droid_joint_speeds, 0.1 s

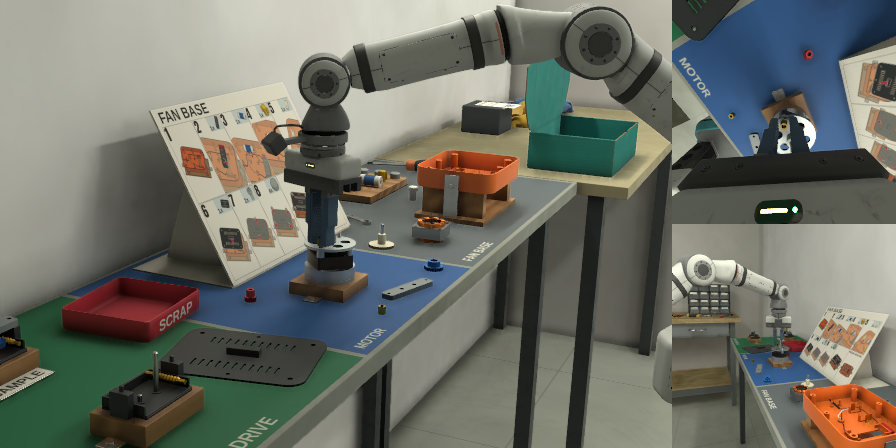R joints -44 47 58 0 75 136, 553 477 91, 0 0 -100, 100 -4 0, 16. Torso joints 362. Camera -414 1533 498, 64 -72 -26, -74 -67 2

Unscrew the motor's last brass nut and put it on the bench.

[0.00, 0.01, -0.01, 0.00, 0.01, 0.04, 1.00, 0.000]
